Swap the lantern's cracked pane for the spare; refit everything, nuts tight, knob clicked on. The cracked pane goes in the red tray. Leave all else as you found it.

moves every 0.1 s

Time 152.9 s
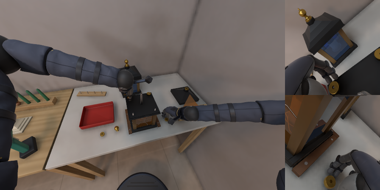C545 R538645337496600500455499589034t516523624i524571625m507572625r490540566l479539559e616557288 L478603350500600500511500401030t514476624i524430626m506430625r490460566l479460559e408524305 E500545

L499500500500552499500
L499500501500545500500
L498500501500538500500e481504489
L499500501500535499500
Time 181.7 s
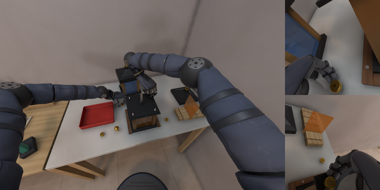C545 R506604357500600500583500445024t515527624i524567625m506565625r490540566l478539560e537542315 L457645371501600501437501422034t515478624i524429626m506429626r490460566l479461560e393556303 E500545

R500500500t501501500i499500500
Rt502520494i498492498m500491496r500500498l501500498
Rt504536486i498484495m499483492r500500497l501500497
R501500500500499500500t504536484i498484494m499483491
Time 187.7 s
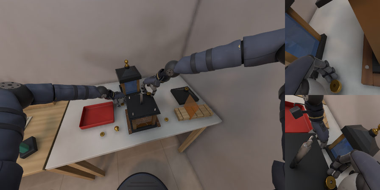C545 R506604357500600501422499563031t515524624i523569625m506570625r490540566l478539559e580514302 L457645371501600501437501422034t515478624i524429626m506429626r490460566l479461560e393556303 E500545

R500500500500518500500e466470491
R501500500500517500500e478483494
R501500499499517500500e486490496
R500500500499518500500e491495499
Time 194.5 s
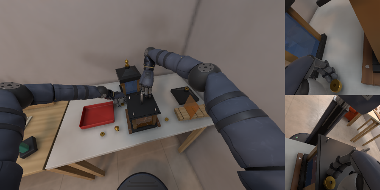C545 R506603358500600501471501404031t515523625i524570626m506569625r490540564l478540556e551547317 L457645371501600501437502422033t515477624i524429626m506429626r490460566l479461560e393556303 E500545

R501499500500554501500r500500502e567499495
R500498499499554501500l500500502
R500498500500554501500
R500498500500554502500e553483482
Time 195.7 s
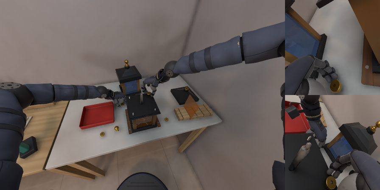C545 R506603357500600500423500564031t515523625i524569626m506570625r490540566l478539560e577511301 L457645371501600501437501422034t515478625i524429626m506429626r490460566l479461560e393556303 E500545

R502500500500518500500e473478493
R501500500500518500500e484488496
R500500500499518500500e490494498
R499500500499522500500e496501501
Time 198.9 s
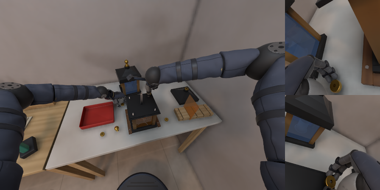C545 R506603357500600500498500600018t516531624i524564625m506563625r490542556l478541551e581531309 L457645371501600501437501422034t515477625i524429626m506429626r490460566l479461560e393556303 E500545

R500500501500451501500t500516495
R500500501500456501500
R500500500500461501500
R500500501500464501500
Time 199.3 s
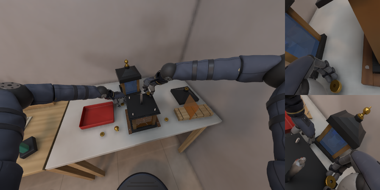C545 R506603357500600500437500578018t516531624i524564625m506563625r490543556l478542551e592534305 L457645371501600501437501422034t515478624i524429626m506429626r490460566l479461560e393556303 E500545

R500500500500466501500e508514499
R500500500500466500500t499510497i499493498m501497498
R499500500501466500500e499522505
R500500500501464500500
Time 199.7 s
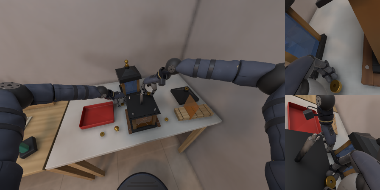C545 R506603357500600500408500538019t515530624i524563625m506564624r490543556l478542551e594542305 L457645371501600501437501422034t515478624i524429626m506429626r490460566l479461560e393556303 E500545

R500500500500459500500t500512497m500495499
R500500500500454500500t501514496i499492498m500494498
R499500500500450500500t501517494i498490497m499493497e465516516
R499500500501448500500t502519494m499492497
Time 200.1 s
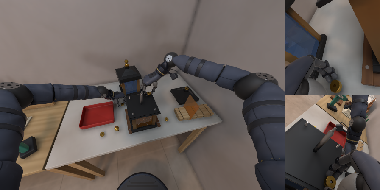C545 R506603357499600500403500475018t514530624i524563625m506564624r490543556l478542551e584552311 L457645371501600501437501422034t515478624i524429626m506429626r490460566l479461560e393556303 E500545

R499500500501447499500t502521493i498488496m500491496
R499500500501446499500t502520493m500491497e439502514
R499500500500446499500
R500500500500449499500t501519494i498489497m500492498 Lt500499500
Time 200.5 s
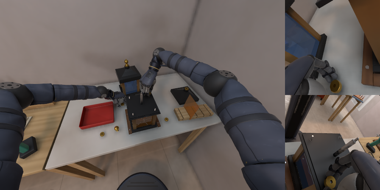C545 R506603358498600500449499414017t515531624i524563625m506563624r490543556l478542551e560554317 L457645371501600501437501422034t515478624i524429626m506429626r490460566l479461560e393556303 E500545

R500500499501458498500e450495501
R500500499501467498500t501518494i498491497m500493497e462487497
R500501499501472498500t501515496i499493498m500495498e467480496
R500500500501476499500t501511497i499495499m500498499e472481495
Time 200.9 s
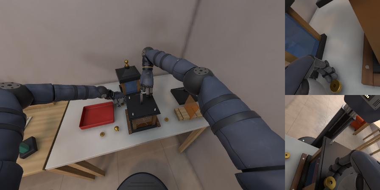C545 R506603357499600500500500400018t515529624i523562625m506562624r490543556l478542551e542550316 L457645371501600501437501422034t515478624i524429626m506429626r490460566l479461560e393556303 E500545

R500500501501486499500t500509498i500497499m500499500
Rt500508498m500500499
Rt499507499i499497499m500500499l501500501
Rt499508498r500499501
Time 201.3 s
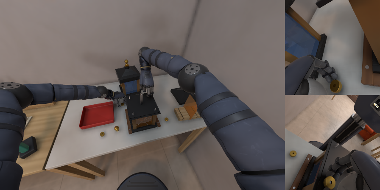C545 R506603357499600500512500401019t515529624i524563625m506564624r490543556l478542551e538547316 L457645371501600501437501422034t515478624i524429626m506429626r490460566l479461560e393556303 E500545

R501500500501500499500t500512497i499495498m500497499
R500498500t501515496i499493498m500495499
R500496500t502516496i499492498m500494499r499501500e499494499
Rt502516495m500494498r499501499
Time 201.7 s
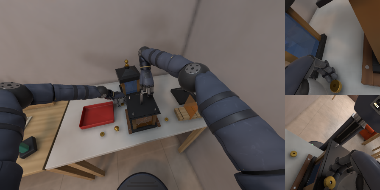C545 R506602358499600500512500401018t514530624i524563625m506564625r490542557l479542551e538546316 L457645371501600501437501422034t515478624i524429626m506429626r490460566l479461560e393556303 E500545

Rt502514496m500495498
Rt501506498i499496499m500498499l500500499 Lt500500499
Rt500505499i499497499m500499500l499500500
R500497500t500504499r500499502l500499501
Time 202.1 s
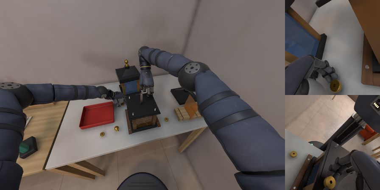C545 R506602357499600500512500401019t515529624i524563626m506564625r490543556l478542551e538546316 L457645371501600501437501422034t515478624i524429626m506429626r490460566l479461560e393556303 E500545

R501488500r500499503l501499503e497488498
R501480500500502500500m500499499e495482497 Lt500500501
R503480499500507500500t501505499
R507486499500515500500t501506499m500498499
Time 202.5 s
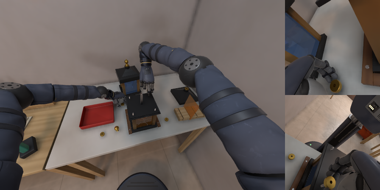C545 R507596357500600500508500400020t515529624i524563626m506564625r490542559l478541554e538540315 L457645371501600501437502422033t515477624i524429626m506429626r490460566l479461560e393556303 E500545

R514494499500526500500t501507498i499496499e542494504
R518500499499534501500t501509498i499495499m500497499r500500499l500501499e557501504
R519502499499537501500t501510498m500496499r500501498l500501498e562507501 Lt499502500
R518502498500538500500t501511497i499493498e561504496
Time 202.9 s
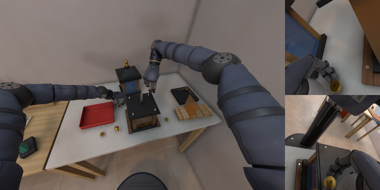C545 R513595357500600500464500407019t515530624i524564626m506564625r490542558l478541553e558539316 L457645371501600501437501422033t515477624i524429626m506429626r490460566l479461560e393556303 E500545

R517501498500538500500m500495498r500501498e559502491
R517500498500537501500t501509498i499494498m500496499l500500499e557504487 Lt500501500
R517501498500537501500t501506498i499495498m500497499e555506483
R518501498500538501500m500498499e552504480
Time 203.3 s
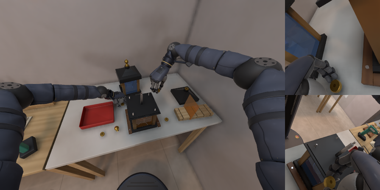C545 R520595356500600501420500440019t515530624i524563625m507564625r490543556l478542551e583541311 L457645371501600501437501422033t515477624i524429626m506429626r490460566l479461560e393556303 E500545

R518500498500538501500i499496499r500499500e547497477
R517501498500537501500t501509498i499495499m500497499r500499501l501500501e541492475
R517504498499537500500t502515496i499492498m500494498
R517510498499536500500t502521493i498489496m499491496
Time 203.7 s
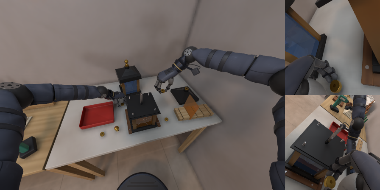C545 R527596356500600501401500484019t515530624i524564625m507564625r490542557l478541552e600539300 L457645371501600501437501422034t515478624i524429626m506429626r490460566l479461560e393556303 E500545

R516516499500535501500t502519494i498489497m499492497r500501499
R515522499500534501500t501517495i498490497l500500499e520491480
R515531499500532500500t501516495e513490485
R514538499500530500500t501515496m500494498r500500499e508496491
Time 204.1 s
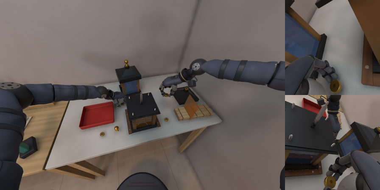C545 R534606355500600500408500540018t515530624i523563626m506563624r490543557l478541551e609536292 L457645371501600501437501422034t515478624i524429626m506429626r490460566l479461560e393556303 E500545

R512543499500528500500t501514496i499491497e505504496
R511544499500526500500t501513496i499492497m500495498e502510501
R511545498500525500500t501512497i499493498m501496498e503518502
R510544498500523500500t501511497e506531501 Lt501500501
